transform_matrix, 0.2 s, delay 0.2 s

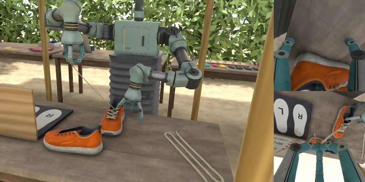R 545 -189 314, 0 0 -100, 26 96 0, 0, tips 0 -7 134, 6 4 135, -6 4 135. L 395 51 26, 10 -14 -98, 43 90 -9, 142, tips 0 82 146, 71 -41 147, -71 -41 147. Base. Camera 1478 313 535, -93 -19 -32, -22 97 5
right matrix: -0.965 0.263 0.001 0.545 0.263 0.965 -0.001 -0.189 -0.001 -0.001 -1.000 0.314; gripper: 0.000; thumb: 0.000 -0.007 0.134; index: 0.006 0.004 0.135; middle: -0.006 0.004 0.135
left matrix: -0.898 0.429 0.100 0.395 0.413 0.899 -0.143 0.051 -0.152 -0.087 -0.985 0.026; gripper: 0.142; thumb: 0.000 0.082 0.146; index: 0.071 -0.041 0.147; middle: -0.071 -0.041 0.147
base: 0.000 0.000 0.000

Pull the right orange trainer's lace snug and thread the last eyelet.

right matrix: -0.965 0.262 0.000 0.546 0.262 0.965 -0.001 -0.193 -0.001 -0.001 -1.000 0.317; thumb: 0.000 0.000 0.130; index: -0.002 -0.001 0.129; middle: 0.002 -0.001 0.129
left matrix: -0.901 0.425 0.086 0.394 0.413 0.902 -0.125 0.052 -0.131 -0.077 -0.988 0.022; middle: -0.067 -0.038 0.149
